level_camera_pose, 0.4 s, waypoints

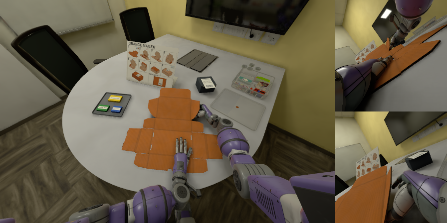R 154 575 457, -86 43 28, 23 -16 96, 48, tips 15 4 125, 15 92 125, 6 43 75, -10 40 66. L 82 667 188, 7 88 47, -8 47 -88, 29, tips 56 -104 75, 27 -143 97, 4 -153 102, -18 -145 97. Base. Head -6 52. Camera 1361, 0 79 62, 100 0 0
R539644364414543528523484596048t500500500i500500500m500500500r500500500 L520667297507588547492547412029t500500500i500500500m500500500r500500500 B500500500 E500500

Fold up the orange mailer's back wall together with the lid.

R538644364414543528524485596057t505491499r500500499 L520670297505589545490545411027t502501501i501502503m503504504r501503503
